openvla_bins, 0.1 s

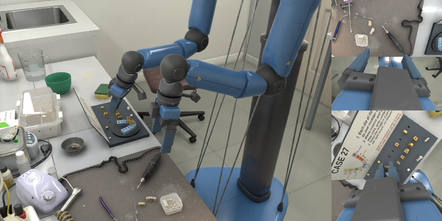R -201 -13 1185, -39 69 61, 36 -50 79, 14. L -14 82 907, -16 86 48, -27 -51 82, 94. Base. Camera 716, -1 -85 -53

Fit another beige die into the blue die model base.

134 130 124 127 99 110 23 128 128 128 128 128 128 255 128 128 128
